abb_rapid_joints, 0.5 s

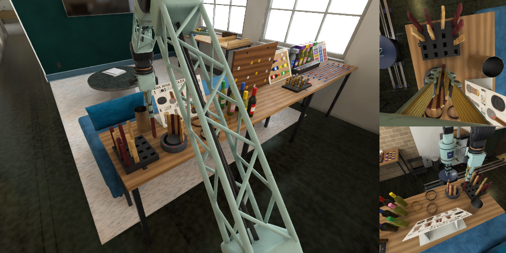R joints 12 45 81 0 54 -86, 904 -185 244, -1 0 -100, 96 -27 -1, 8. Torso joints 152. Base. Camera 51 159 810, 65 -47 -59, -59 -81 0
MoveAbsJ [12.0,44.8,81.4,0.0,54.2,-86.5], vmax, fine, tool0;
g_MoveTo 8.4;
Set_torso [151.6];
Set_base [0.0,0.0,0.0];

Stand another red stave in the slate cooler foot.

MoveAbsJ [14.9,45.2,81.2,-0.3,53.6,-119.1], vmax, fine, tool0;
g_MoveTo 0.0;
Set_base [-0.1,0.2,0.0];
